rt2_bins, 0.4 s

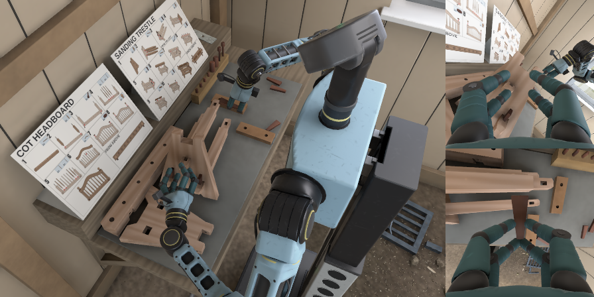R 385 -245 233, 24 -8 -97, 9 -99 10, 12, tips 18 -13 131, 19 15 131, -19 6 130, -19 -6 130. L 425 89 245, 43 -90 3, -74 -33 59, 29, tips 19 23 131, 19 -23 131, -19 -23 131, -19 23 131. Base. Camera 37 609 1201, 26 -55 -80, -91 -42 0

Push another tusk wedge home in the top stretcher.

0 142 196 164 149 129 175 255 128 128 128 128 128 128 128 128 128 128 128 128 138 136 160 107 173 149 189 128 128 128 128 128 128 128 128 128 128 128 128 128 128 128
